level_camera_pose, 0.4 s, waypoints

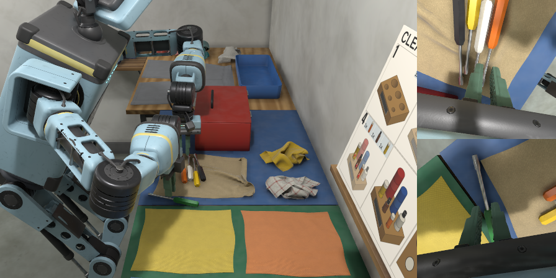R -115 728 1002, 1 100 -1, 31 0 95, 16. L -83 703 1188, -1 100 -1, -100 -1 -7, 12. Base. Camera 769, 0 48 87, 100 0 0
R471682500501600499531500595016 L479676547499600499400499493012 B500500500

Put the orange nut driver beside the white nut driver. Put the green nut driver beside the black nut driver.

R469688501501600500532500595016 L478688548499600499400499490012
